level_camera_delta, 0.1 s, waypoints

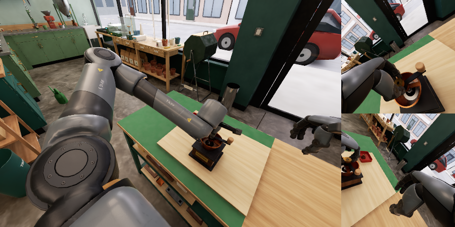R 415 331 241, 1 100 -1, 26 0 97, 42, tips 17 18 124, 26 75 125, 6 76 125, -13 40 67. L 196 450 380, 0 100 0, -51 0 -86, 21, tips 17 -28 123, 25 -66 124, 6 -65 124, -13 -40 59. Camera 1469, 0 66 75, 100 0 0

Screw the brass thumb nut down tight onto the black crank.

R501501500500500500501t500500500i500500500m500500500r500500500 L501499501500573499486t500489497i500505499m500504499r500499498
